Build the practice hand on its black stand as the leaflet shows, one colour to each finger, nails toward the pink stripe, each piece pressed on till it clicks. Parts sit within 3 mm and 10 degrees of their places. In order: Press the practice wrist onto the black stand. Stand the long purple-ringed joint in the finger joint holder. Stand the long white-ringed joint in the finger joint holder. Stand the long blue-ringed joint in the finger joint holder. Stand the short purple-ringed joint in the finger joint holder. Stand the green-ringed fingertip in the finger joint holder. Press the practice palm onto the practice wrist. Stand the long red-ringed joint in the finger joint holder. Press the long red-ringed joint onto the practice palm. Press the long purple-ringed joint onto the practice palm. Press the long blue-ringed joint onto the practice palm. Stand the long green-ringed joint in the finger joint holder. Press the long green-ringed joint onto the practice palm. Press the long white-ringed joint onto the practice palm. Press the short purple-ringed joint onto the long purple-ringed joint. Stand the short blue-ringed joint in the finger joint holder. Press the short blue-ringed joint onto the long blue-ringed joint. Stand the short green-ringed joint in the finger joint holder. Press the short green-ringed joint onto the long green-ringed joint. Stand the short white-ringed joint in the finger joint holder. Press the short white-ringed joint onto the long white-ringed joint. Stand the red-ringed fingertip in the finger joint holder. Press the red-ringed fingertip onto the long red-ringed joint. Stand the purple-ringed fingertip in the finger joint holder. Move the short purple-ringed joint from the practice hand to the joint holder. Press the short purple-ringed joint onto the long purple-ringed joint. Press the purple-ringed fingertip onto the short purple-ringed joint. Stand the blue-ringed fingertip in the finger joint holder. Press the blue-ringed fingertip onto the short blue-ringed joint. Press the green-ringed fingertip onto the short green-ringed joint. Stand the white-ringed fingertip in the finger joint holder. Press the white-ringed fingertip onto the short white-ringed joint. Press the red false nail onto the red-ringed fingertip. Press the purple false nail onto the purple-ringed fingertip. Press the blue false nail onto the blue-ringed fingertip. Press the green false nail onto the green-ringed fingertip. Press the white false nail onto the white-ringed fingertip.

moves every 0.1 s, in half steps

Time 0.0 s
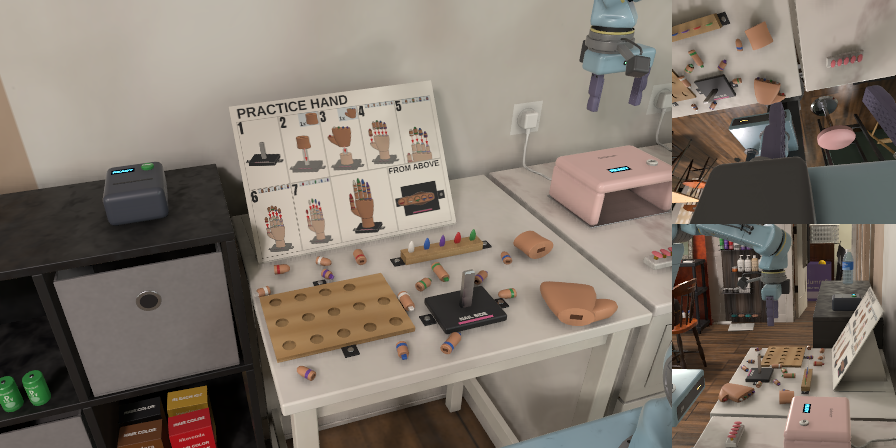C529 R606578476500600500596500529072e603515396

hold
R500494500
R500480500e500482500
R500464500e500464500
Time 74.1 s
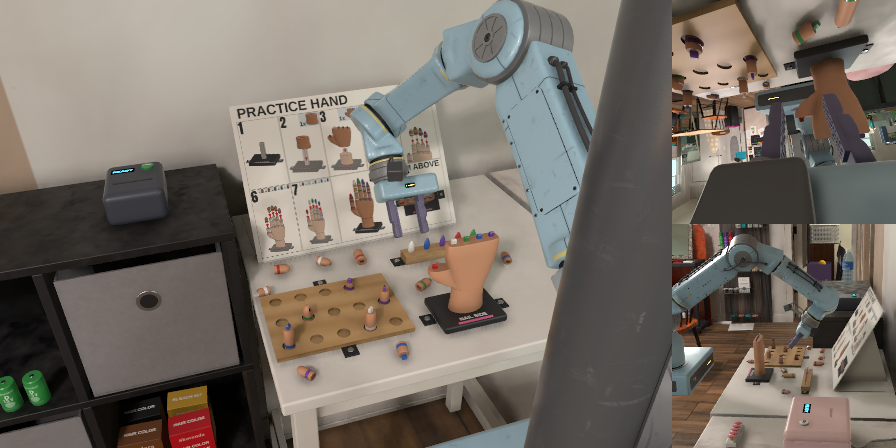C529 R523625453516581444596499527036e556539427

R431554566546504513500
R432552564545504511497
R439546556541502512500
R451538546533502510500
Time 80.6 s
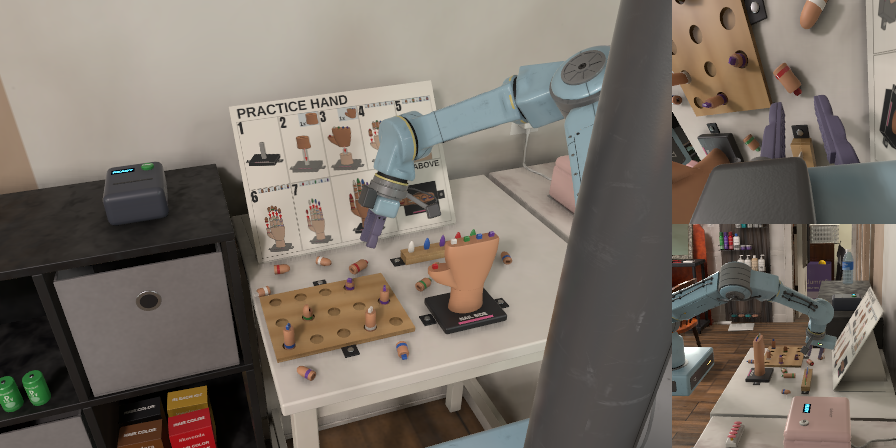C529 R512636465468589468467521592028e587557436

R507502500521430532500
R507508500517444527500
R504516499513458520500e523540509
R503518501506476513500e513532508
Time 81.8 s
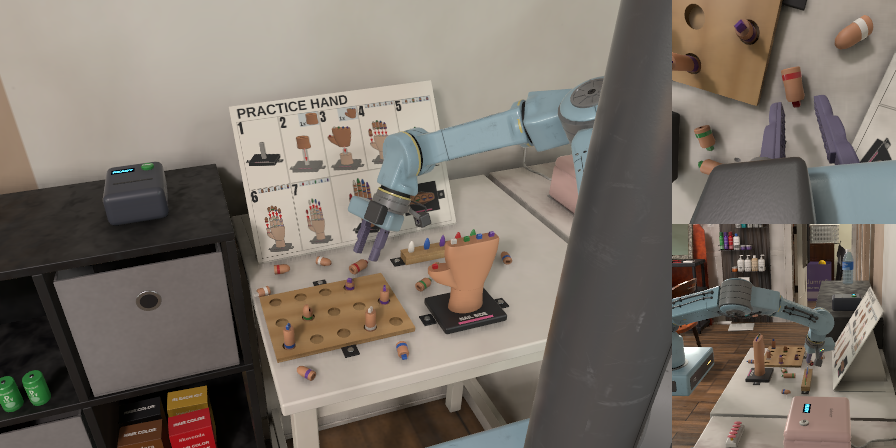C529 R512644464465587465431500572028e593568439

R488526489
R493516493500500500484
R498506497
hold
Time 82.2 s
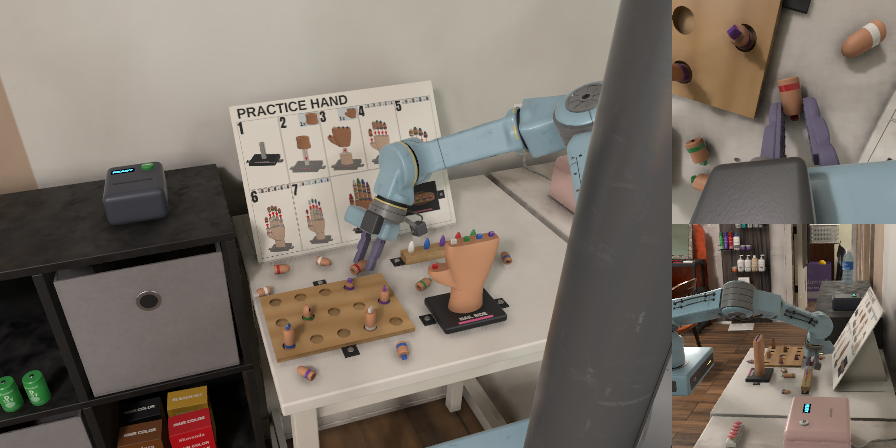C529 R510647462464587465431500572018e592570439

hold
hold
R500500500500500500492
R500498500
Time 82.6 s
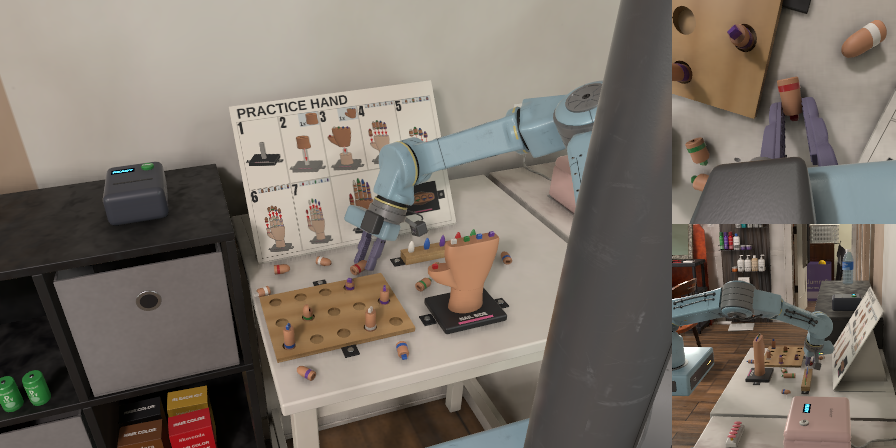C529 R510647462465587466431500572017e592570439

R500488500
R498472497501500494500
R494448487507502481500
R490434473513506465500
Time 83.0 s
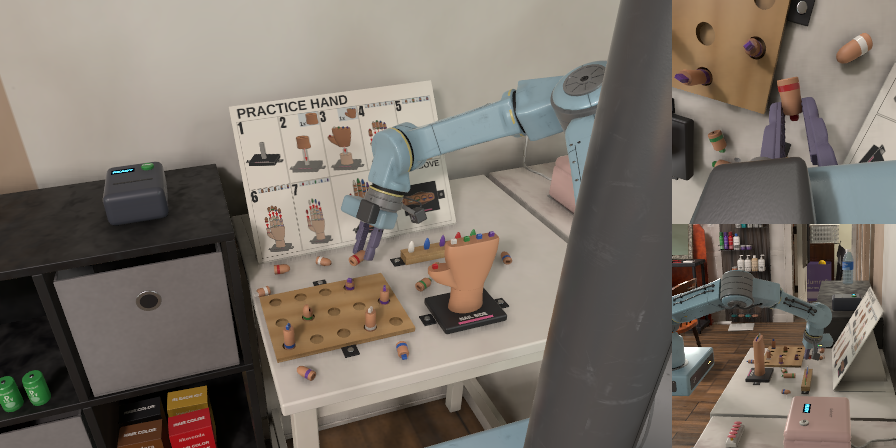C529 R510639460473591469432504573017e589562438

R483450456520512446500e408388462
R480474447527514432500e375398458
R477490446532514432500e363424458
R478494448534514435500e362448456
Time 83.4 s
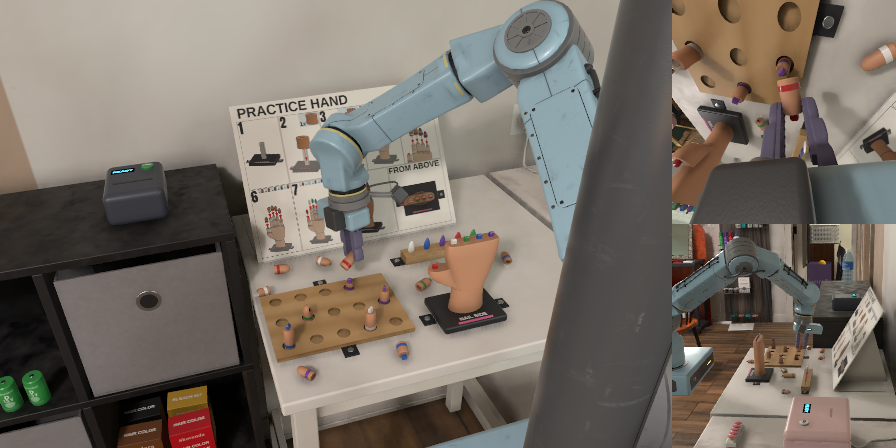C529 R506633450510599487444517581017e565541429

R482498450535514437500e359468456
R479500449538512437500e357484452
R479500449539512439500
R478500448541512438500
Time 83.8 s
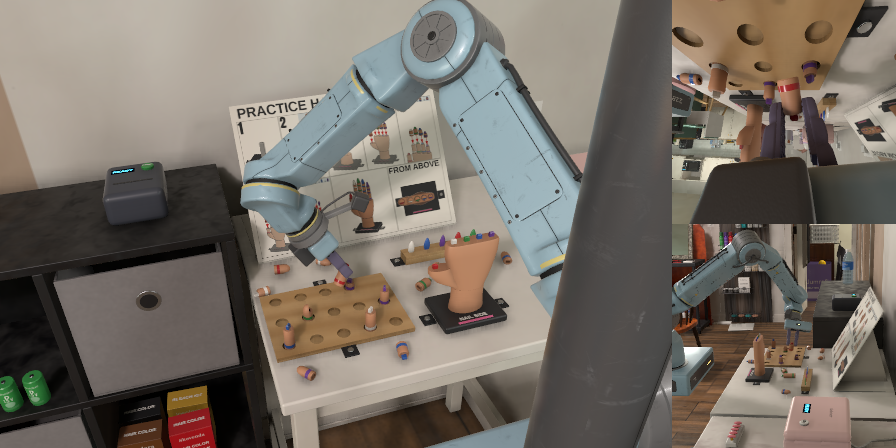C529 R501633438558581511463514592017e535537419

R480502447540510441500
R481508453537506447500
R484516460532504458500
R490520478520502472500
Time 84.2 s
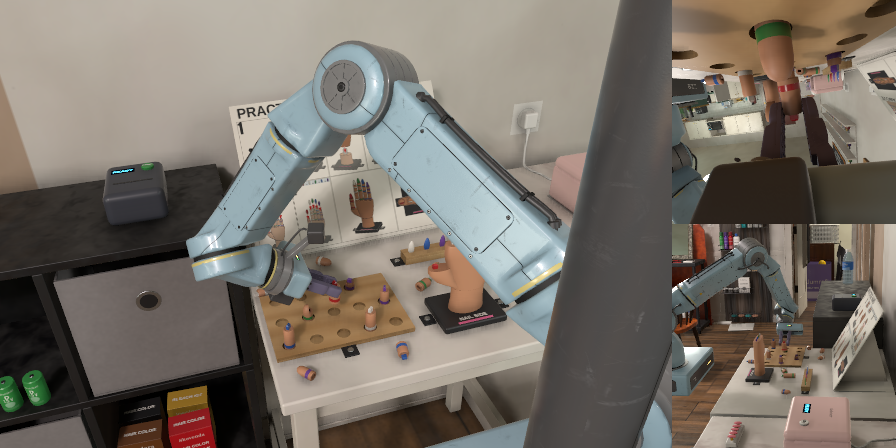C529 R498635429582551525470501595017e509545408

R496518491
R501510497502500496500
hold
hold
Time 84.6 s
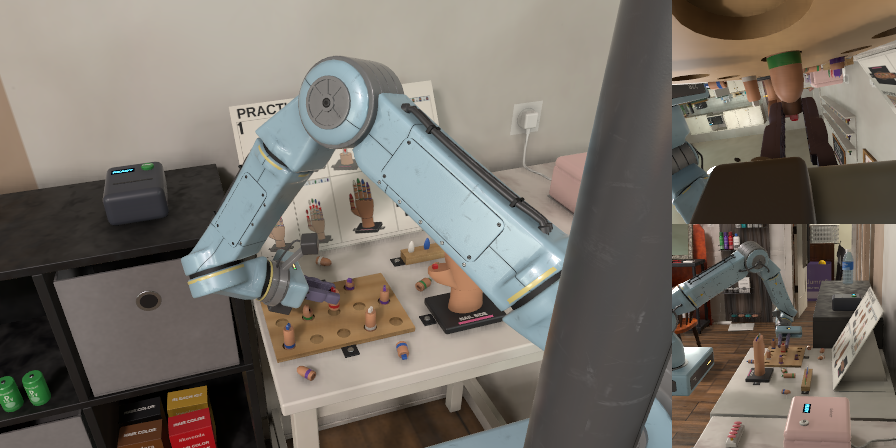C529 R498637428584547526470500595017e505549406

hold
R500504500498500504500e510502512
R499506503497500507500
R501512504
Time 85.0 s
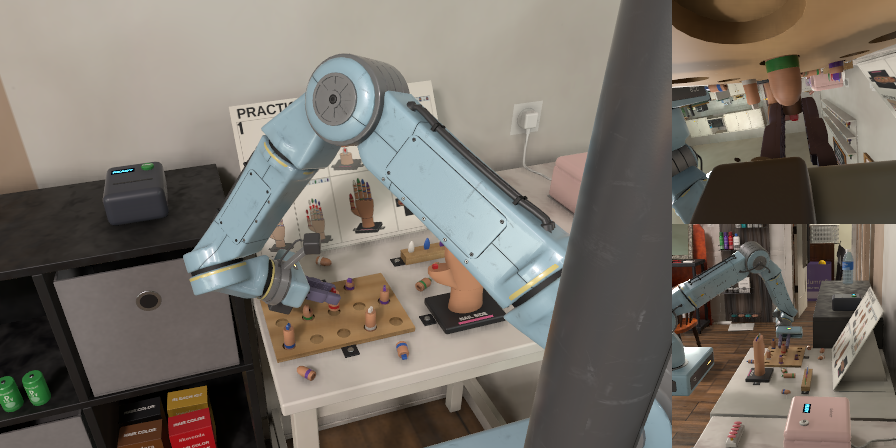C529 R498638429583550526470500595017e507549408

R498516501498500501500
R500516500498500501500
R500510500
R500506500
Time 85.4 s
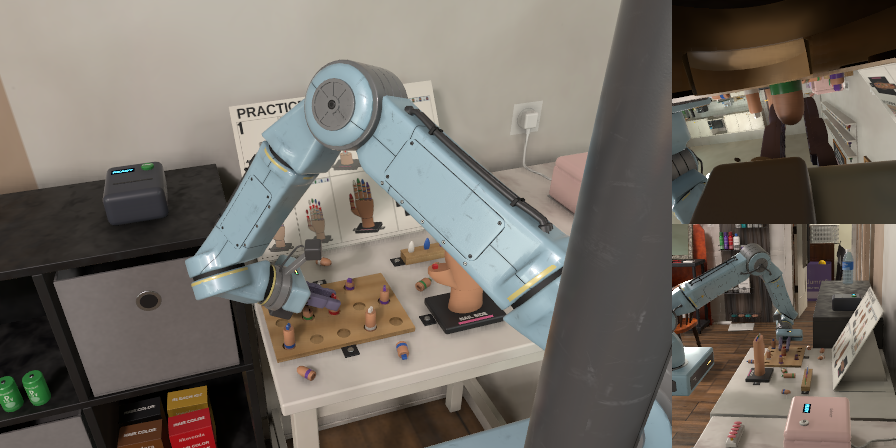C529 R498641429582551525470501595017e506551409

hold
hold
R500500500500500500511
hold
hold
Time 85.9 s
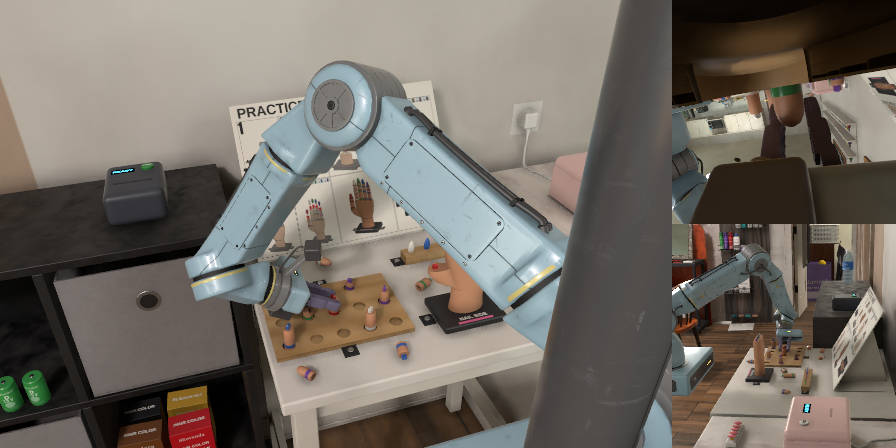C529 R498641429582551525470501595023e506551409

hold
hold
R501500497
R501498494
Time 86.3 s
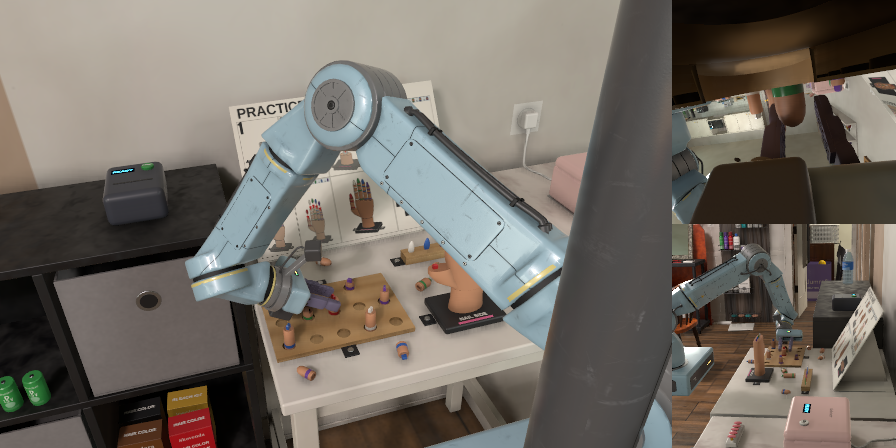C529 R498641428582551525470501596028e506551409

R497492495501500502500
R493484497502502503500
R491478497507508515500
R489478498510514527500
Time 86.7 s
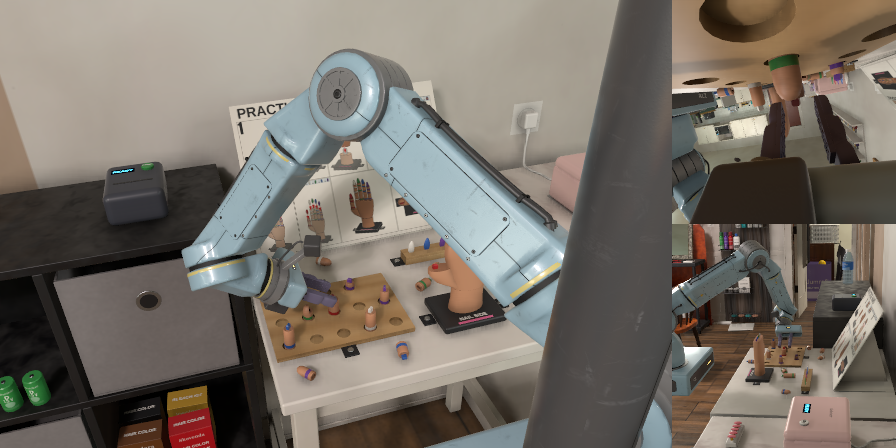C529 R496637427579556524474495597028e508548408

R493486500517522541500
R497496502522532552500
R499500503521538558500e588466536
R498502504517542558500
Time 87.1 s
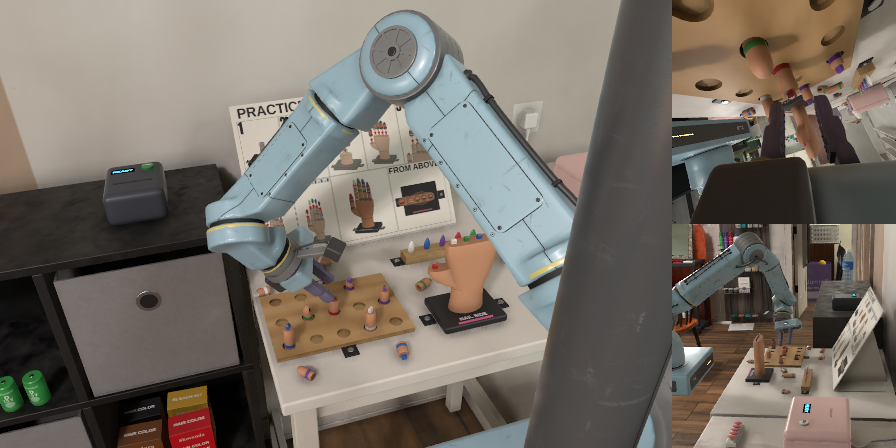C529 R495636428557580517504476597028e523540414

R497500502512548559500
R497500502509550558500
R497500502504552557500
R499502503499552553500
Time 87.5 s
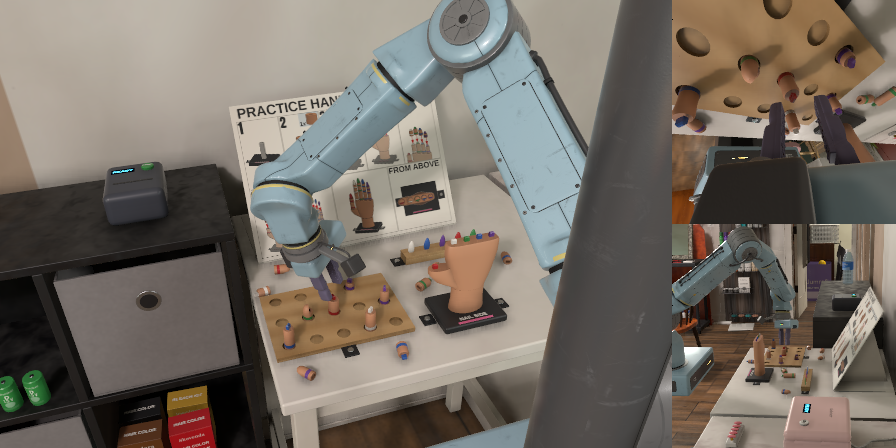C529 R494636428523597506550483585028e543534419

R499500503496546545500e584498522
R498500501495538537500
R498502501495526525500
R500502500496512512500
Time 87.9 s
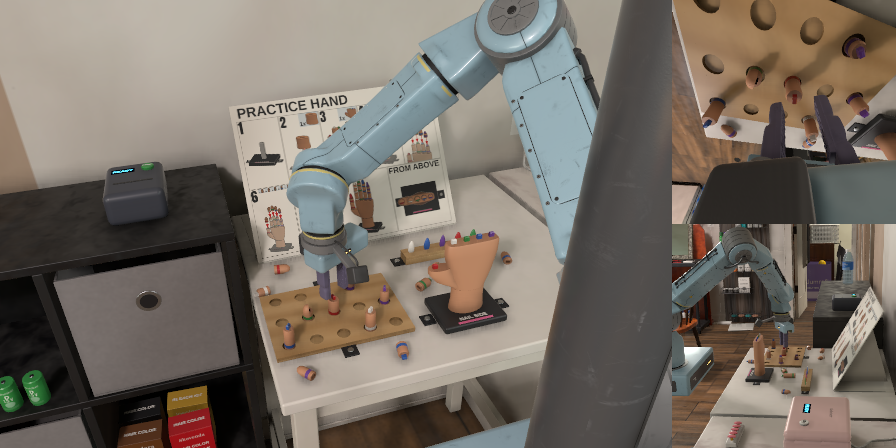C529 R494636428501600500571499570028e557534423

R500500500498504504500
hold
hold
hold
Re493492493
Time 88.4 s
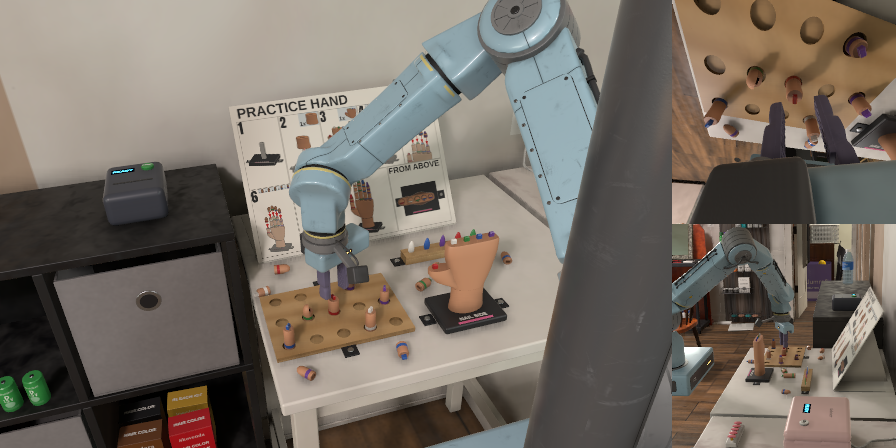C529 R494636428500600500572500570028e558534423

R500502500e479478478
Re467468467
Re464468464
R500498500e465472465
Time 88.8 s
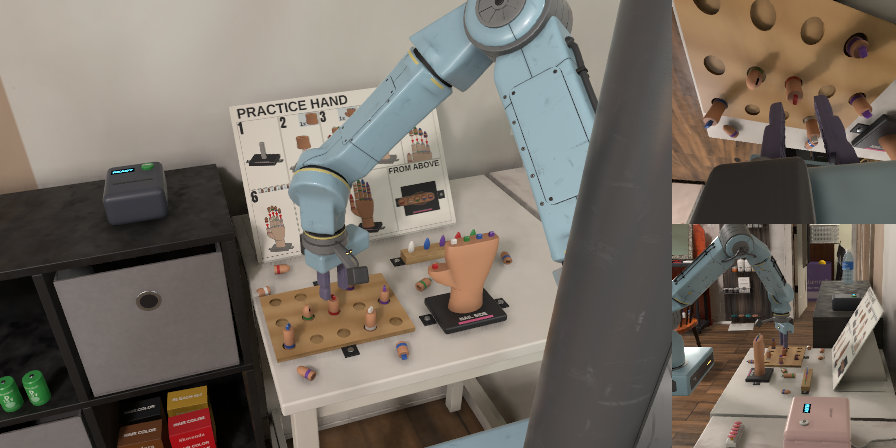C529 R494636428500600500572500570028e552528417

Re465474465
Re465476465
Re467480467
Re468484469
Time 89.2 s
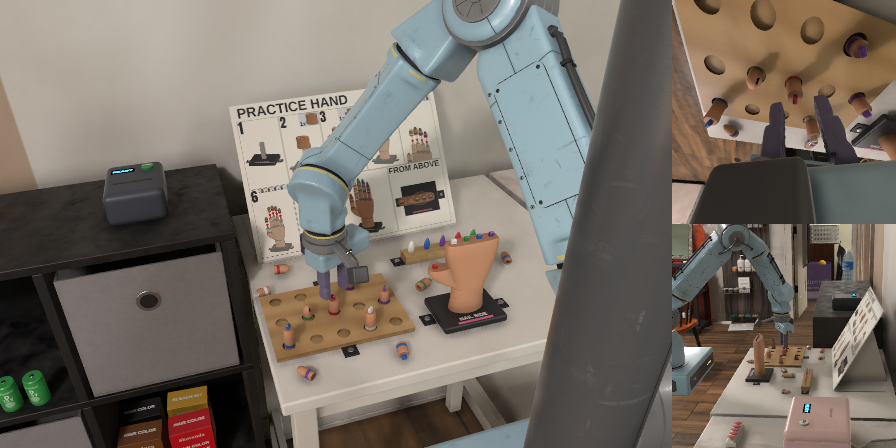C529 R494636428500600500572500570028e544523410

Re468484469
Re469486470
R500498500e470488469
Re474492474
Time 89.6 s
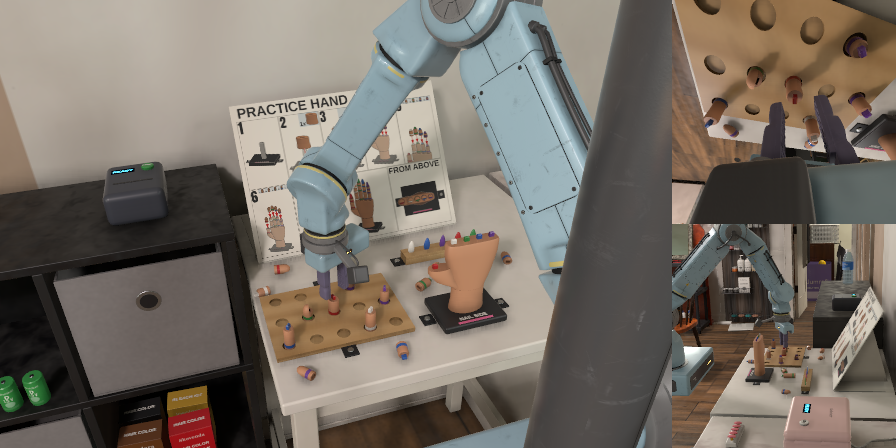C529 R494636428500600500572500570028e538521403

hold
hold
R501506502
R501514502
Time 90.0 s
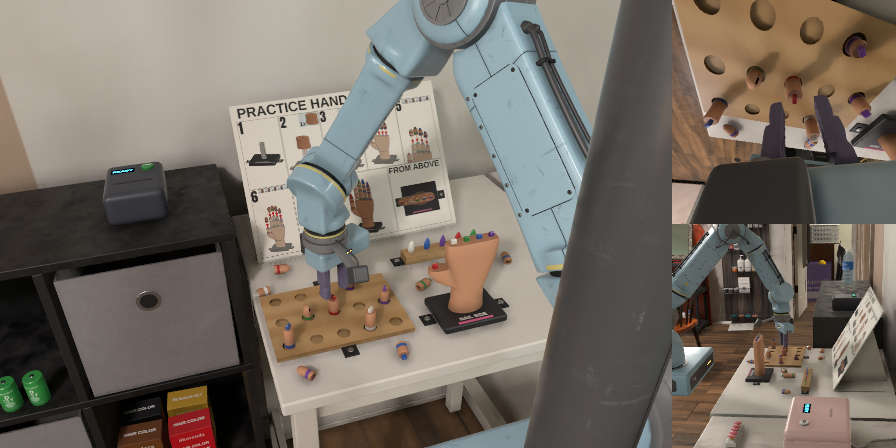C529 R494637429500600500572500570028e536520402

R501526502
R501534502
R500530500
R500518500501500502482
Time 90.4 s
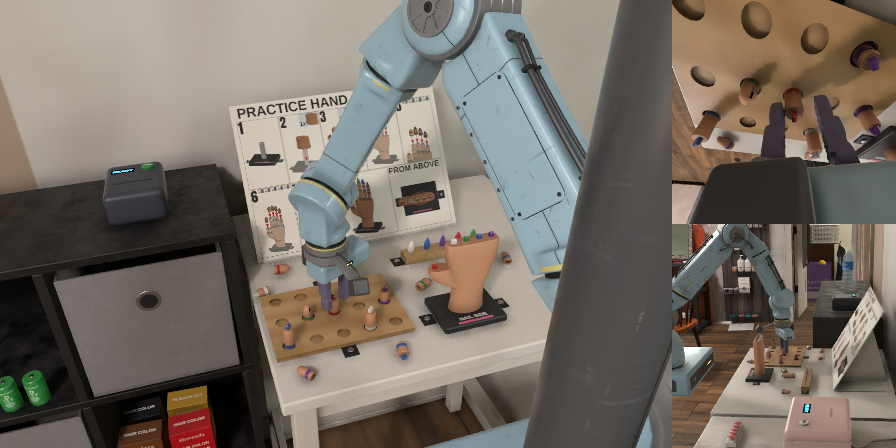C529 R494643429500600500572500570028e533524405

hold
hold
R500500500
hold
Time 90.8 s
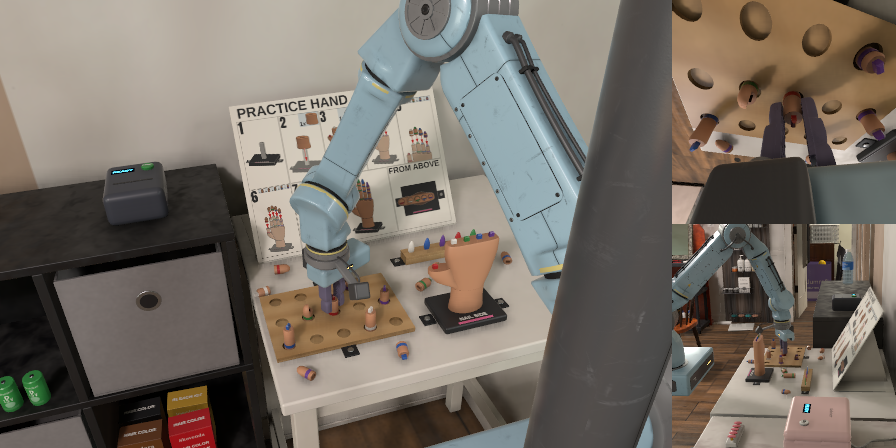C529 R494644429499600500572500570016e533524405

hold
hold
R500494500500500500490
R503484501
R509458499500510500500
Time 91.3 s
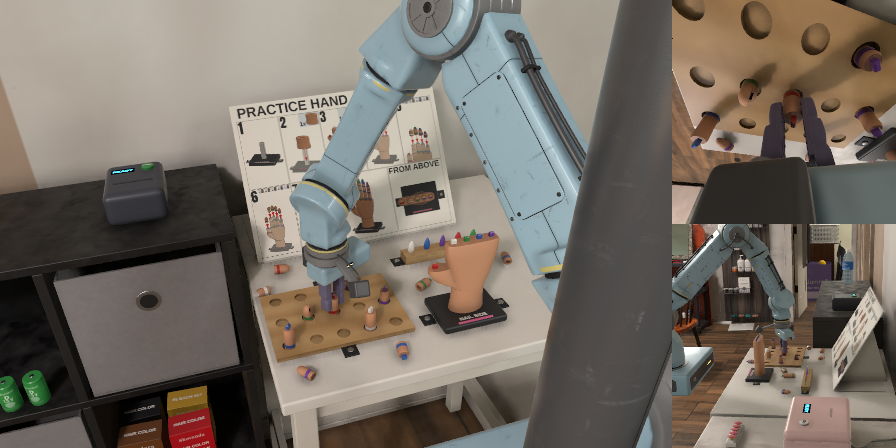C529 R495642429499600500572500570016e534523404

R518434498500522500500
R533412500500542500500
R549404502498562501500
R559412500498574501500
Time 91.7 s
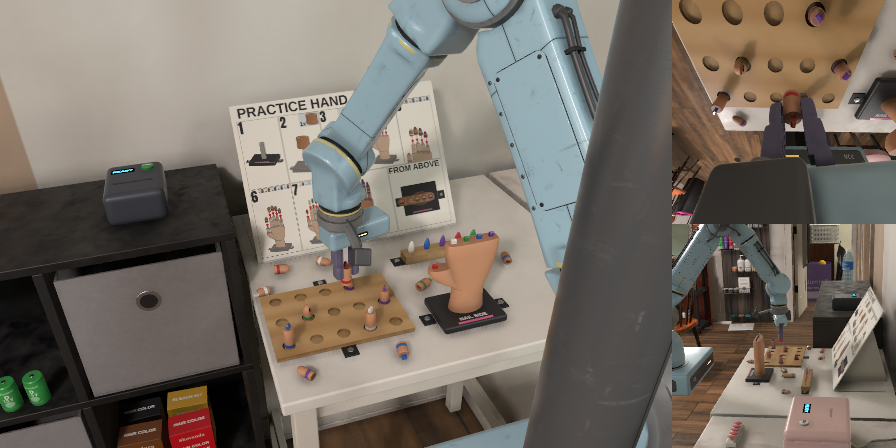C529 R501625429499600500589501545015e543512393

R562430500497580499500
R565458501497582499500
R566480502500582500500
R566492502500582500500
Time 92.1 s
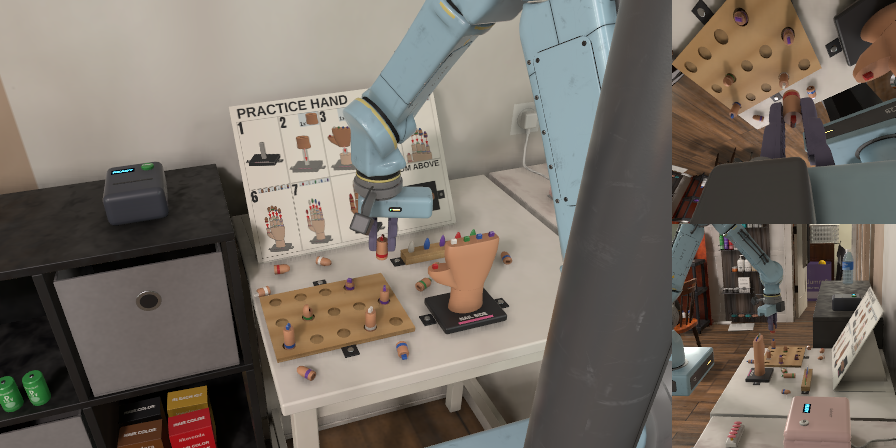C529 R515614429499600500599501485015e550505383

R563498502500582500500
R563502502499580498500
R560500501497578499500
R550500501500566500500
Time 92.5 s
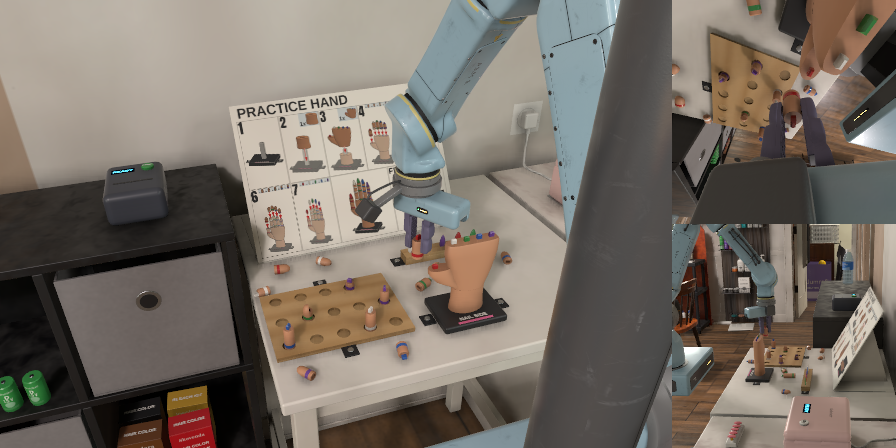C529 R529614430500600500572500430015e553503379

R540502500500550500500
R524504501500530500500
R510504501500514500500
R502504499
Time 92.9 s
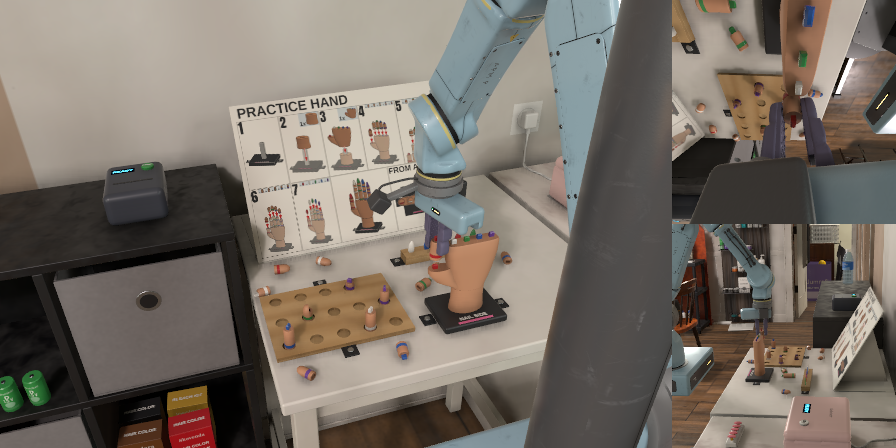C529 R535614430500600500551500414015e554502378

hold
R500500500
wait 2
R499504498
R501508497501500497500
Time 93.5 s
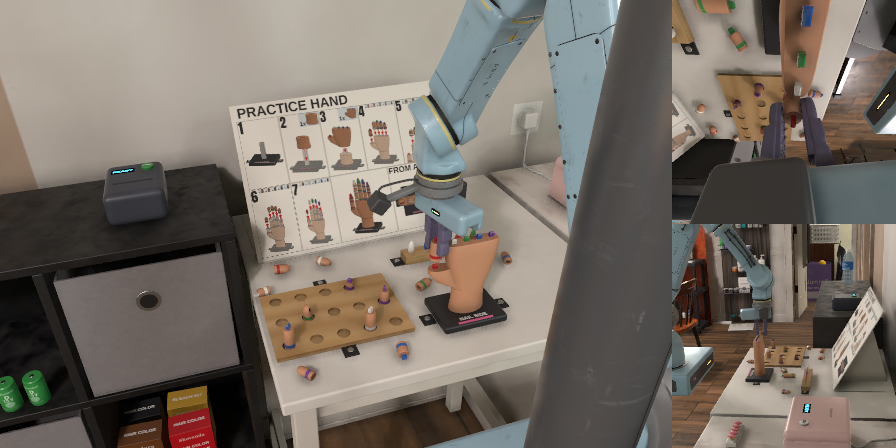C529 R535615429500600500551500414015e554503378

R501508497
R499508498
R500512500
R500516500
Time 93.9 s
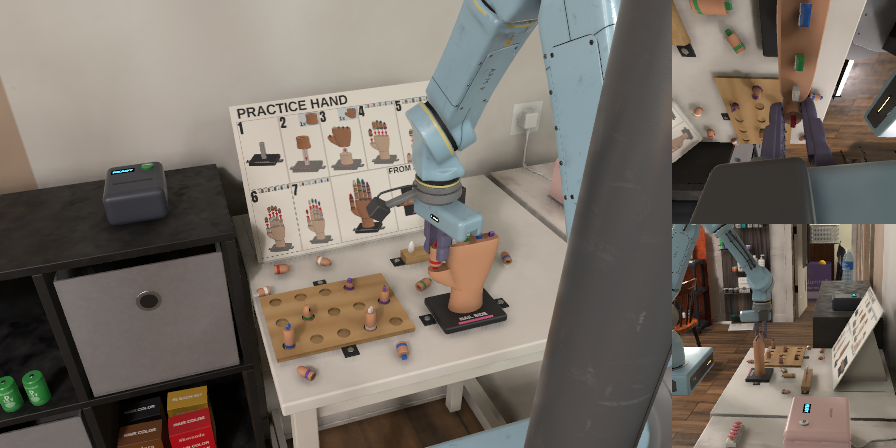C529 R535617429501600500551500414015e553503380

R500516500
R500520500
R500518500
R500514500
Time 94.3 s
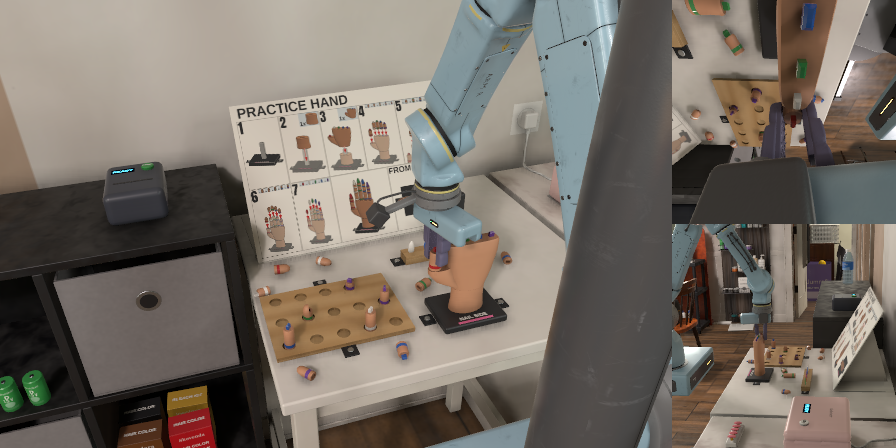C529 R535619429501600500551500414015e552504381

R500508500
R500504500
R500500500
R500498500
R500496500
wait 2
R500498500
R500500500500502500510
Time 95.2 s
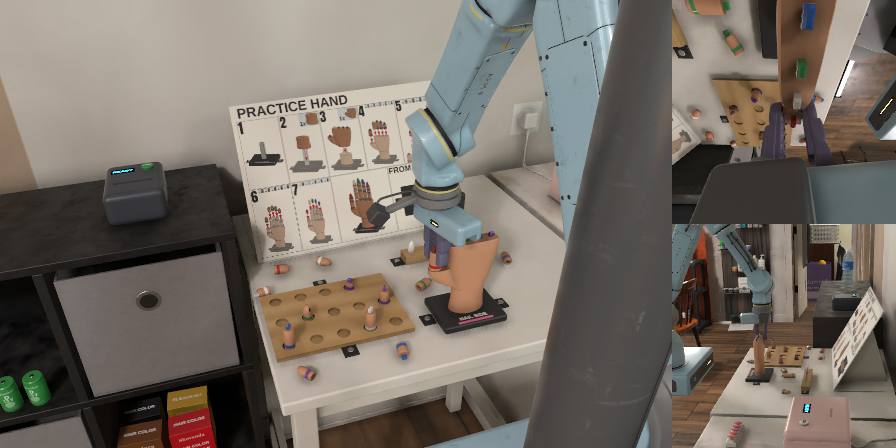C529 R535619429501600500551500414015e552504381

hold
hold
hold
hold
R499502503
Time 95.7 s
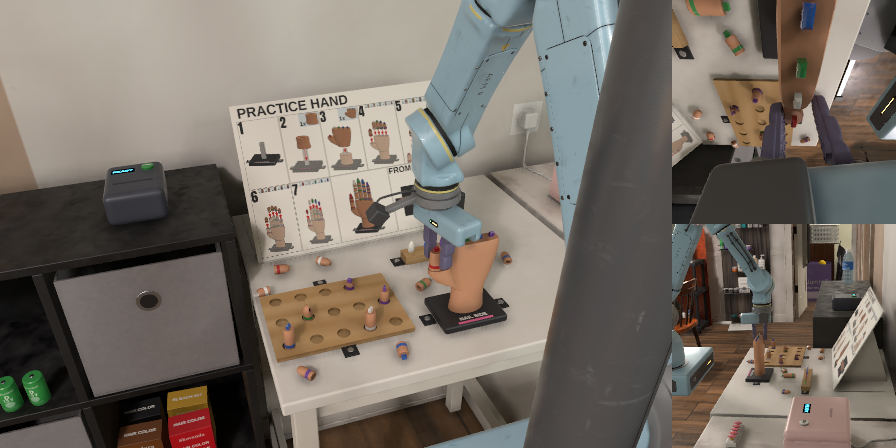C529 R535619429501600500551500414026e552504381

R498500504
R498490504
R498476501500498500500
R498456501500494500500
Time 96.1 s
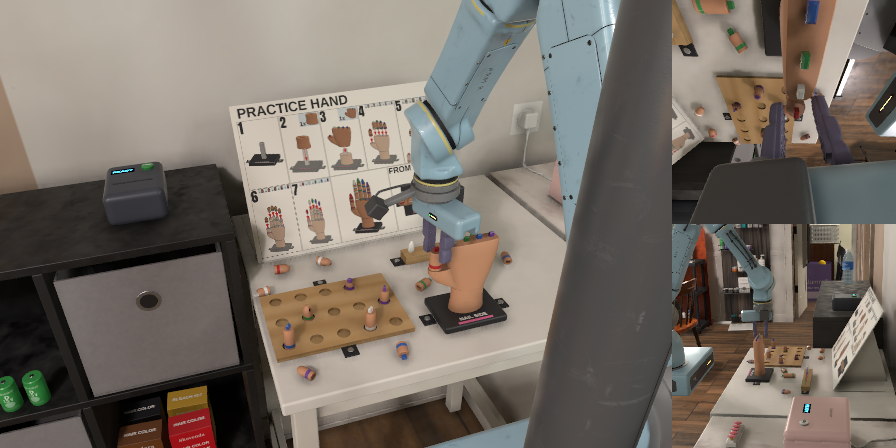C529 R534615430501600500552500414026e553503380

R492444503500488500500
R482458505500472500500
R472480511498454501500
R462492515498438501500
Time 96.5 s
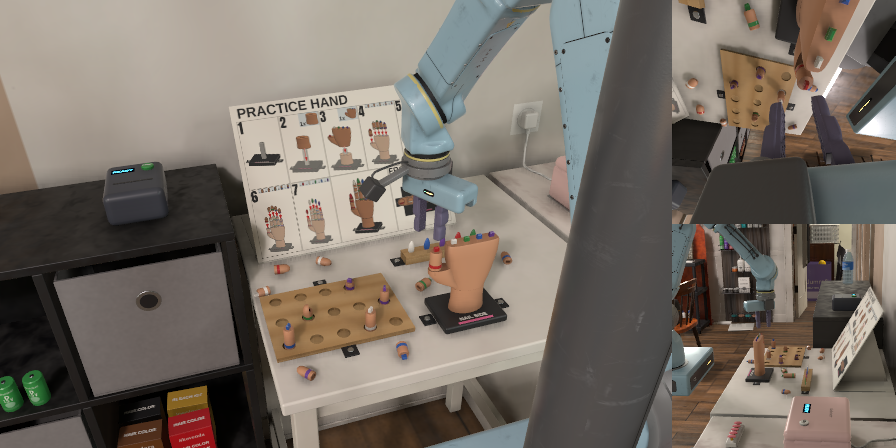C529 R530608432500600500572500431026e555501375

R455498515500428500500
R452508517500424500500
R453518519500424500500
R458540516500430500500
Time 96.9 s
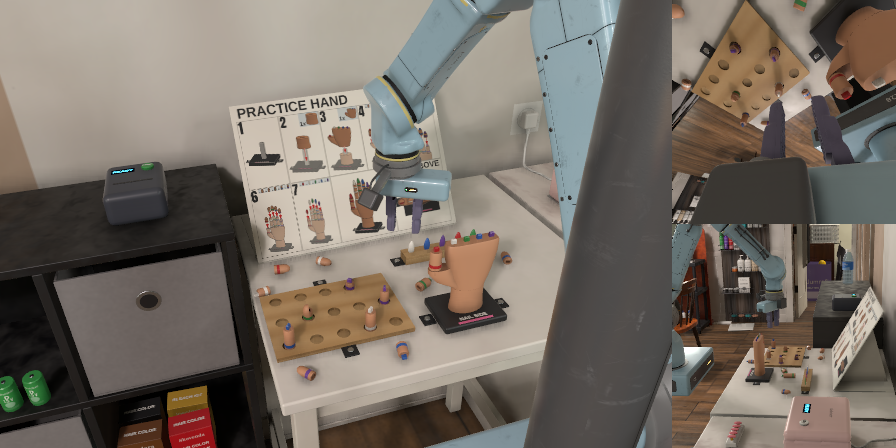C529 R520610435500600500598500481026e552504382

R461562513500438500500
R473582510500458500500
R484590505501476502500
R494584502501488502500
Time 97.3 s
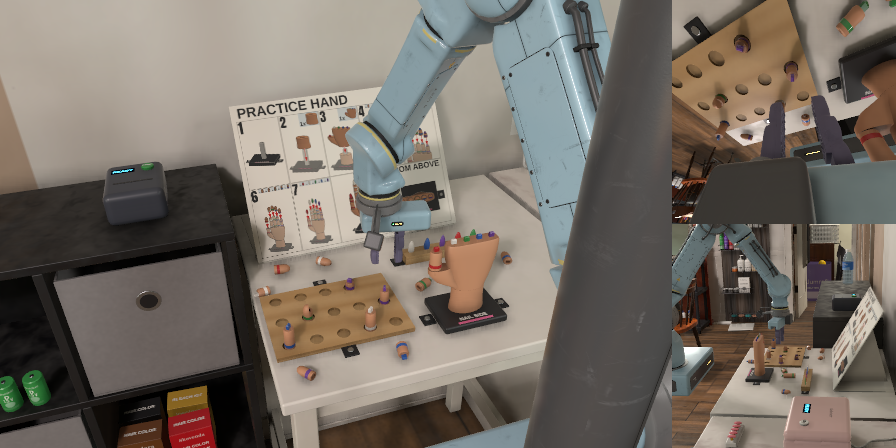C529 R514628437500600500600500510026e546512394

R498570501
R502544499
R499522498
R500506500
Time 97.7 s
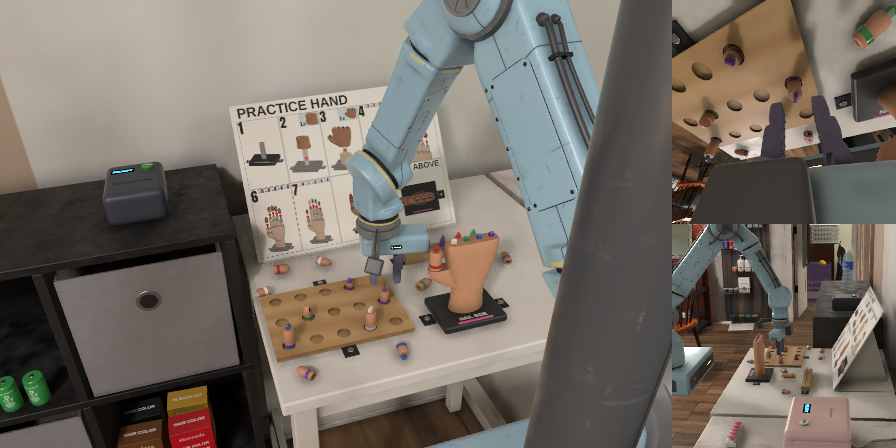C529 R514636437500600500600500510026e542517401

hold
hold
hold
R503506498500496500500
R505514497502492499500
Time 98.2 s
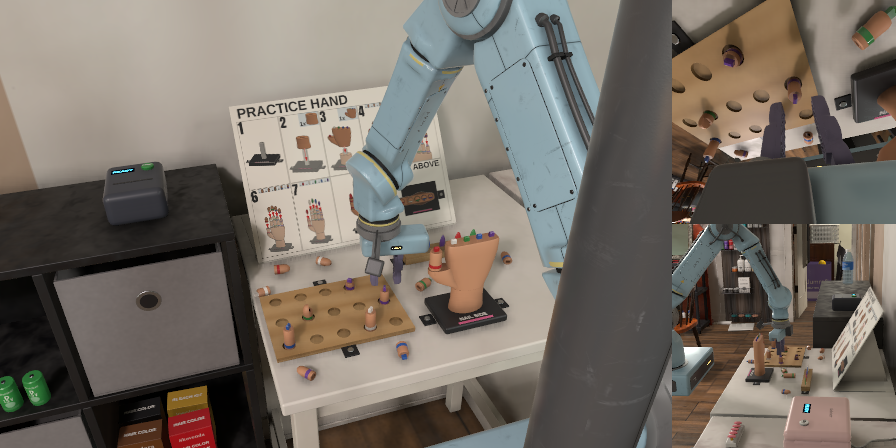C529 R514637437500600500599500510026e542517401

R505528497501492497500
R503536498499494498500
R503530501
R500518500500500500483
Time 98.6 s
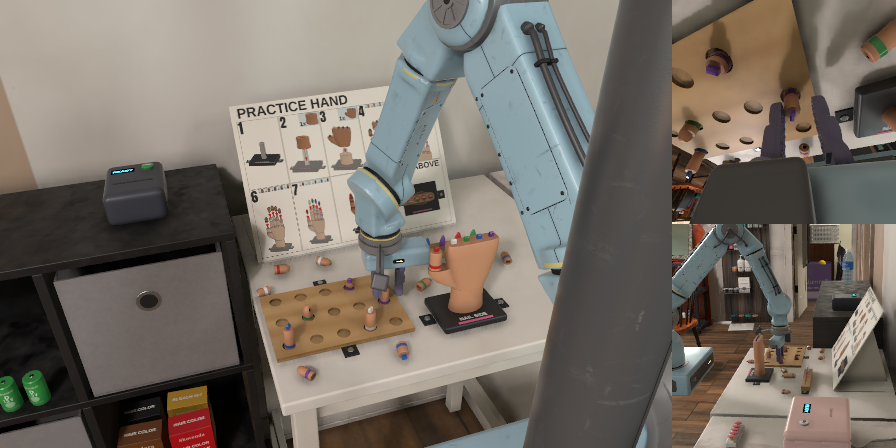C529 R516643436501600500599500515026e540521404

hold
R500502500
hold
hold
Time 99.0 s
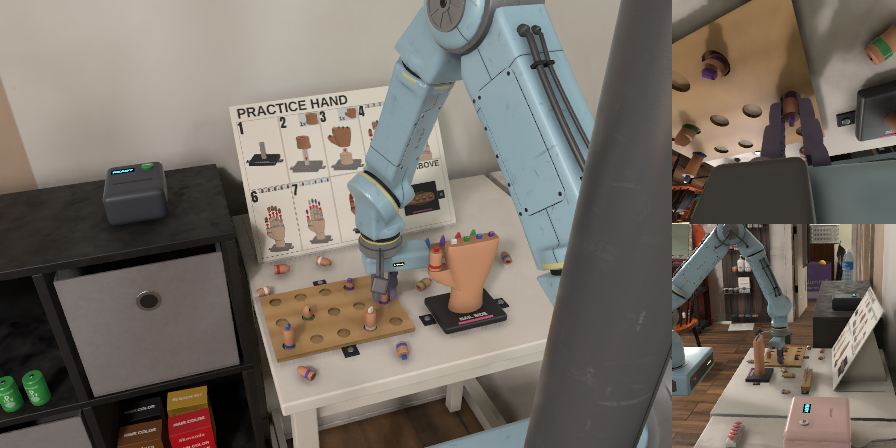C529 R515644436501600500599499515014e539521405

hold
hold
R500496500500500500490
R500486500
R500466500
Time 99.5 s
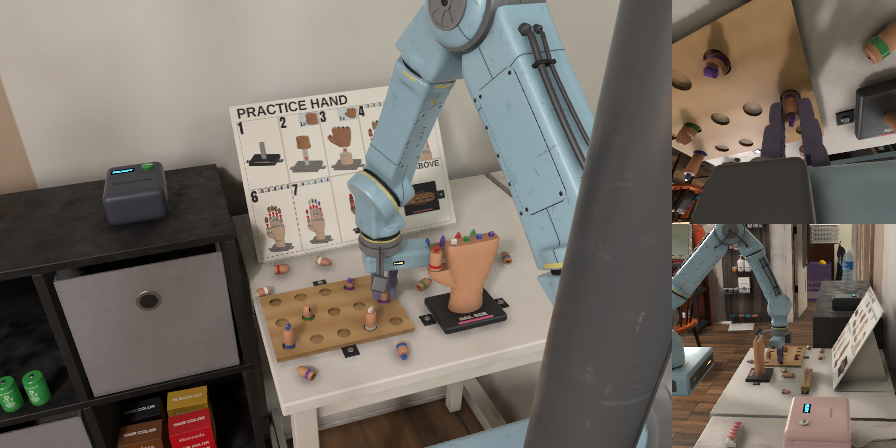C529 R515643436501600500599499515013e540521404

R500444500
R502424499500502500500
R509410499500506500500
R525406498500520500500
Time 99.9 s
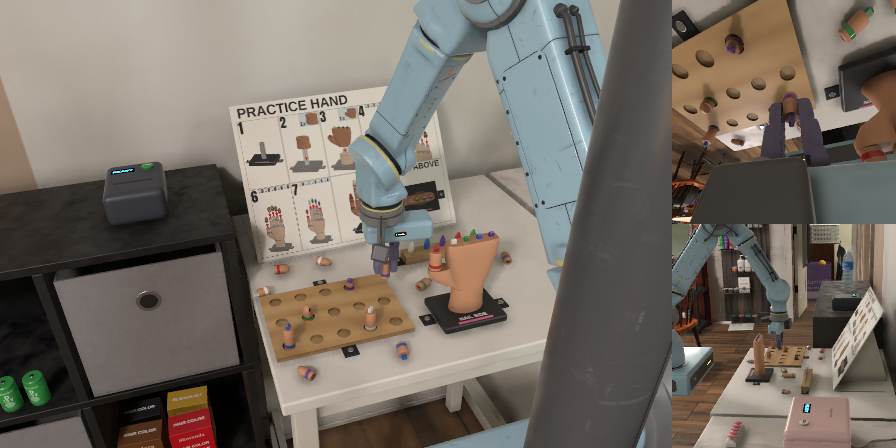C529 R516628436501600500599499513013e546512395

R545406499498538501500
R567416500498554501500
R583426499500568500500
R589448497500572500500
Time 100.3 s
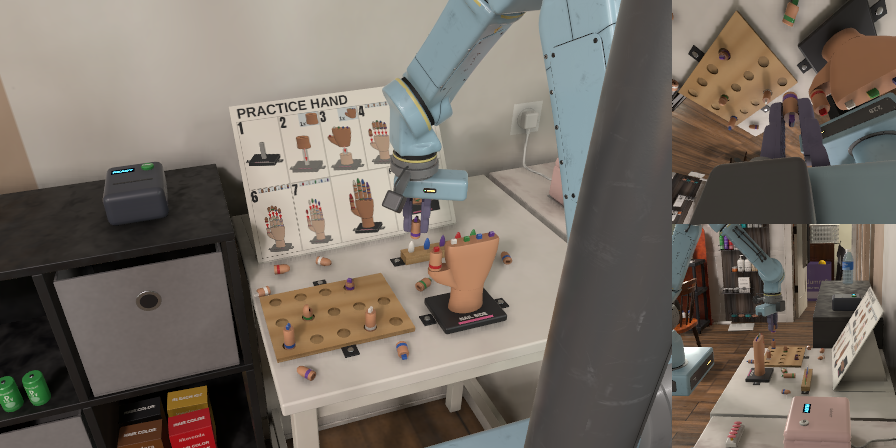C529 R530609436500600500597500475013e555503380

R592470498500574500500
R590488499500574500500
R584498498500570500500
R572502496500558500500
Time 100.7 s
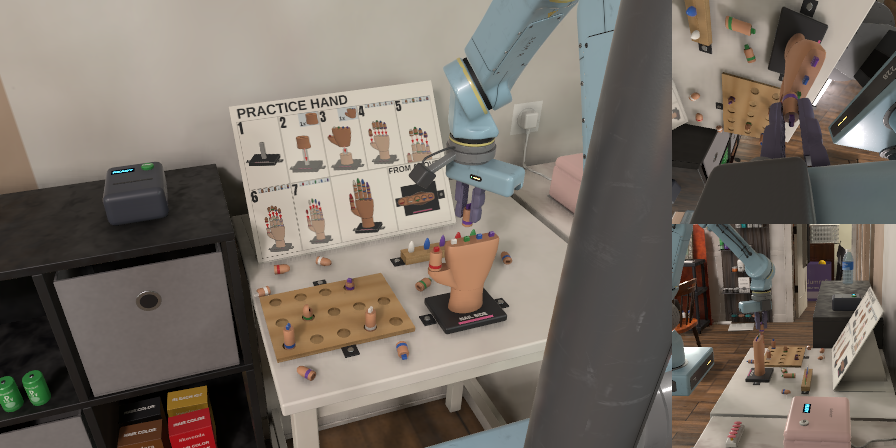C529 R547605436500600500573500432013e561500374

R552502499500542500500
R531502499500526500500
R512504500500510500500
hold
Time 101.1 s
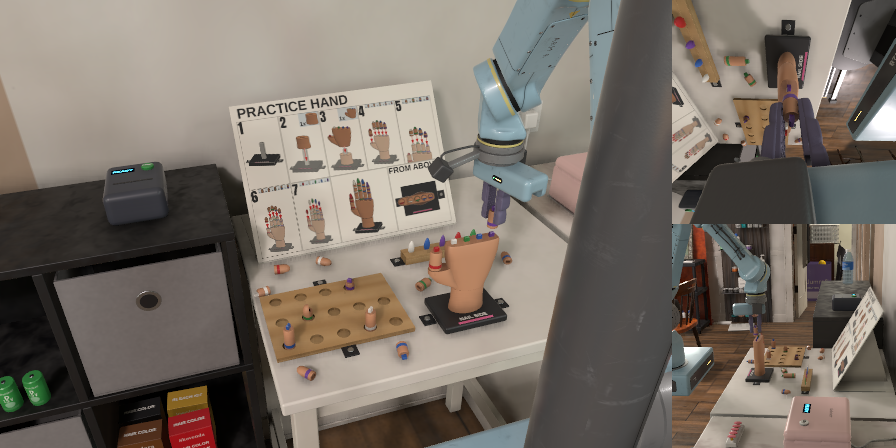C529 R557605435500600500552500414013e563500374

hold
R501500502
hold
hold
R500504500499502498500
